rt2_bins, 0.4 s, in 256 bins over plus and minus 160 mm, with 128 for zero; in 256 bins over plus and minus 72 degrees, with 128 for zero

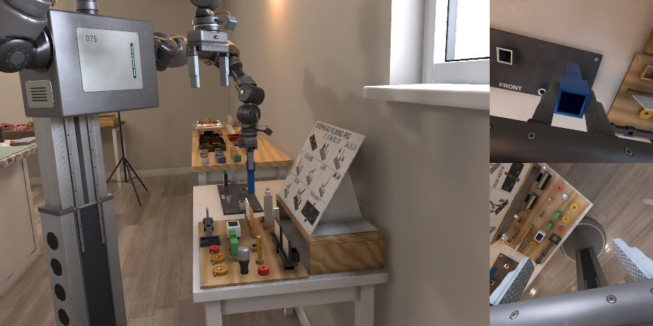R 456 28 508, 0 0 -100, 0 -100 0, 110. L 224 567 167, 0 -1 -100, 63 -77 0, 34. Base. Camera 1091 -810 512, -53 82 -20, 84 54 -4

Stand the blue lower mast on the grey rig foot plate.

0 128 128 128 128 128 128 0 75 180 123 128 128 128 254 128 128 128
